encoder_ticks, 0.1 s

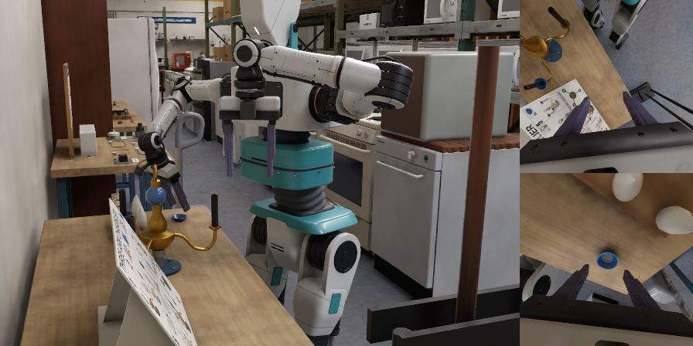R joints 88 95 -124 123 -98 81 29, 161 -425 59, -41 0 -91, 0 -100 0, 82. L joints 112 60 -92 117 -72 101 -77, 380 260 329, 0 0 -100, -71 71 0, 78. Torso joints 395. Base. Camera 1129 1210 597, -62 -76 -22, -77 63 0
3052,3128,640,3446,934,2973,2378,82,3328,2731,1007,3377,1232,3194,1174,78,395,0,0,2048

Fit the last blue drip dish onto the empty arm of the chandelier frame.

3020,3088,616,3412,924,2913,2385,82,3328,2731,1007,3376,1232,3194,1174,78,395,0,0,2048
